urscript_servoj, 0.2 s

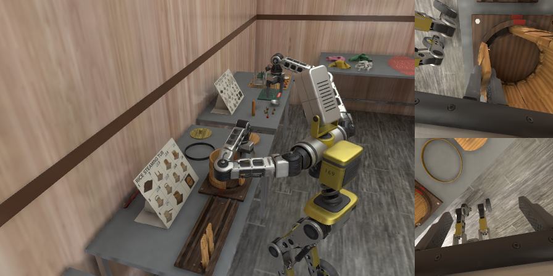R joints 135 23 -123 52 -51 106 -158, 516 -233 401, 0 0 -100, 0 -100 0, 110. L joints 86 57 -70 124 -83 105 -5, 354 214 191, 0 1 -100, 95 30 0, 10. Torso joints 388. Base. Camera -597 1200 1117, 68 -54 -50, -64 -77 -4
servoj([2.3510, 0.3996, -2.1516, 0.9083, -0.8849, 1.8451, -2.7490]) # right
rq_move(0) # right
servoj([1.4975, 0.9923, -1.2271, 2.1575, -1.4501, 1.8357, -0.0900]) # left
rq_move(232) # left
set_torso([0.388])
set_base([0.000, 0.000, 0.0000])

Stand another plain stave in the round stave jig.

servoj([2.3536, 0.4022, -2.1512, 0.9147, -0.8840, 1.8438, -2.7464]) # right
servoj([1.4990, 0.9383, -1.2425, 2.1193, -1.4709, 1.8263, -0.0775]) # left
rq_move(255) # left
set_torso([0.389])
